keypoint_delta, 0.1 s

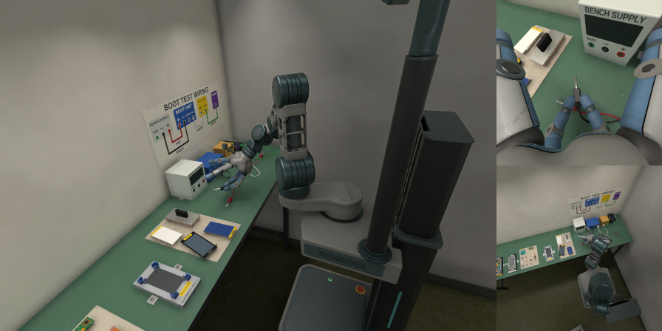R -151 562 862, -67 72 -18, 45 59 67, 122, tips 0 -126 136, 126 0 136, 0 15 159, -22 0 161. Base. Camera 635, -4 49 87, 100 9 0

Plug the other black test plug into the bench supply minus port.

R485502488484509566508492511t500500500i500500500m499492497r514500494 B500500500
